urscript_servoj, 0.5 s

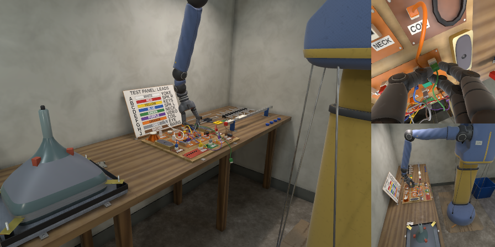R joints -26 93 -63 79 -13 33 -76, 38 -874 778, -17 33 -93, -93 25 26, 0, tips 0 -11 174, 15 20 179, -15 -2 173. Torso joints 923. Base. Camera 953 210 1232, -59 -75 -29, -79 61 0
servoj([-0.4463, 1.6252, -1.0932, 1.3806, -0.2270, 0.5694, -1.3322])
rq_move(255)
set_thumb([0.000, -0.011, 0.174])
set_index([0.015, 0.020, 0.179])
set_middle([-0.015, -0.002, 0.173])
set_torso([0.923])
set_base([0.000, 0.000, 0.0000])

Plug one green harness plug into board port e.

servoj([-0.4416, 1.6027, -1.0838, 1.3590, -0.2436, 0.5694, -1.3471])
set_thumb([0.000, 0.011, 0.163])
set_index([0.015, -0.006, 0.169])
set_middle([-0.015, -0.011, 0.168])
